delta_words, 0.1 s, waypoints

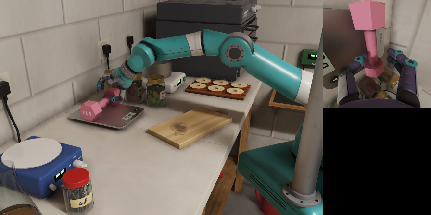R -192 385 998, -65 71 29, -64 -71 29, 40, tips 0 -27 122, 10 27 123, -10 27 123. Camera 1372, 0 40 92, 100 1 0

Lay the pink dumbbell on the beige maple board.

R left 11 down 28 away 5 tipright 1 close 4t500500500i500500501m500500501
